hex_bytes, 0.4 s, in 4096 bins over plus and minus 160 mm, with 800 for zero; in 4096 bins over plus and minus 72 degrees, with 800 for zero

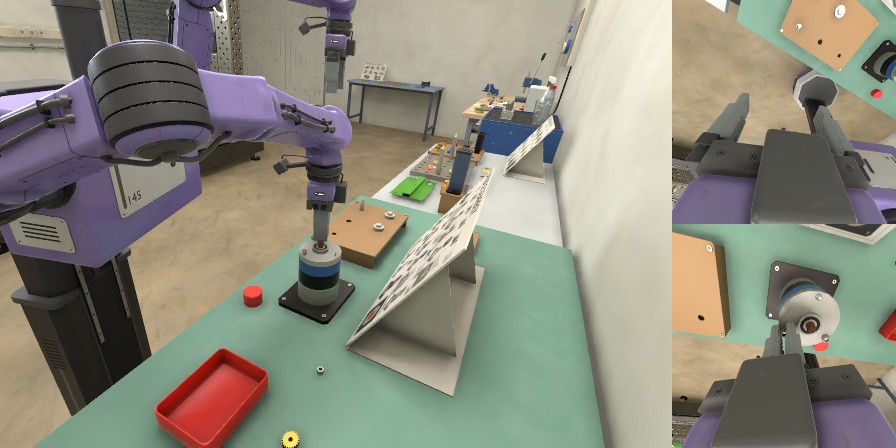R -8 352 631, 1 100 0, -10 0 -99, 9. L 5 104 1008, 0 100 0, -17 0 -99, 94. Base. Camera 488, 3 46 89, 100 -7 0

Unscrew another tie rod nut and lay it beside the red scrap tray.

8058087FE8007F4791FFF800800800800800800000800800800
